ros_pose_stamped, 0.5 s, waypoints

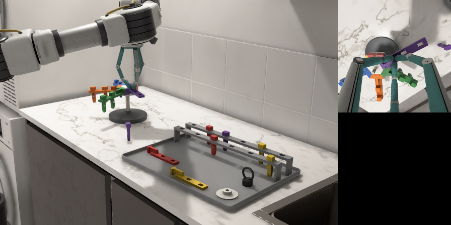R 572 -41 144, 1 0 -100, -95 -30 -1, 5, tips 0 -9 199, 8 4 198, -7 4 199. Base. Camera -357 -1445 588, 59 75 -31, 79 -62 0
pose: {position: {x: 0.5724, y: -0.0408, z: 0.1442}, orientation: {x: -0.805, y: 0.593, z: -0.004, w: 0.001}}
gripper: {position: 0.0047}
thumb: {thumb_x: 0.0000, thumb_y: -0.0094, thumb_z: 0.1988}
index: {index_x: 0.0076, index_y: 0.0040, index_z: 0.1983}
middle: {middle_x: -0.0074, middle_y: 0.0038, middle_z: 0.1990}
base: {forward: 0.0000, left: 0.0000, turn_left: 0.000}

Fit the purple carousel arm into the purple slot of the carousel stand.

pose: {position: {x: 0.5729, y: -0.0405, z: 0.1293}, orientation: {x: -0.805, y: 0.593, z: -0.004, w: 0.001}}
gripper: {position: 0.0000}
thumb: {thumb_x: 0.0000, thumb_y: -0.0026, thumb_z: 0.1964}
index: {index_x: 0.0033, index_y: 0.0009, index_z: 0.1964}
middle: {middle_x: -0.0004, middle_y: -0.0042, middle_z: 0.1955}
